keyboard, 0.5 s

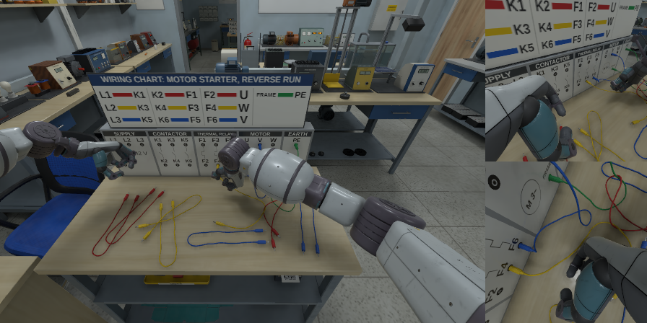R -98 614 645, -70 64 32, 69 72 6, 12, tips 24 35 133, 26 81 135, 9 54 92. L -423 495 571, 47 87 -16, -34 1 -94, 13, tips 24 -35 133, 26 -82 136, 8 -54 93. Base. Head 0 38. Camera 1519, 0 62 79, 100 0 0

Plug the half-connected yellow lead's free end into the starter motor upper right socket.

R> d7 r14 s95 i5 q23 l22 x1 L> x1
